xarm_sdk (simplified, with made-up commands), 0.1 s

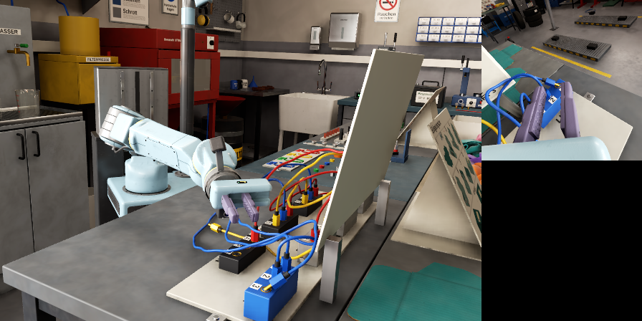R 917 -61 139, 97 -17 -18, -17 -99 0, 21. Camera 1506 -349 393, -87 43 -24, 43 90 4
arm.set_servo_cartesian([917.2, -61.1, 138.9, -178.8, -79.5, -10.9])
arm.set_gripper_position(254)

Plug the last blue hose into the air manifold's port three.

arm.set_servo_cartesian([899.4, -62.1, 133.2, -179.6, -72.9, -4.6])
